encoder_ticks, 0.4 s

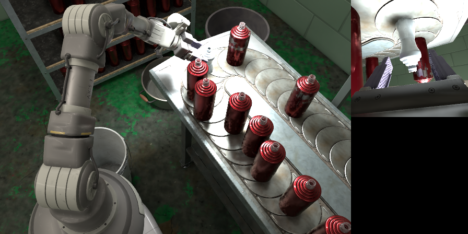R joints -53 56 -17 84 -64 34 118, 620 321 864, 73 -25 -64, 34 94 1, 76. Torso joints 68. Camera 119 -348 1717, 27 47 -84, 85 -52 -2
1451,2686,1851,3000,1323,2435,3396,76,68

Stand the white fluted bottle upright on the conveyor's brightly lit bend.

1382,2553,1869,3091,1358,2516,3365,76,68
